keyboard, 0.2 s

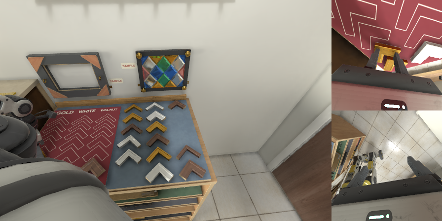R 440 185 -107, 0 100 0, 82 0 -57, 110. L -489 487 286, -15 97 -19, 77 0 -64, 40. Base. Head 35 43. Camera 545, 0 68 73, 100 0 0

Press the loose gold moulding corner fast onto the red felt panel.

L> f2
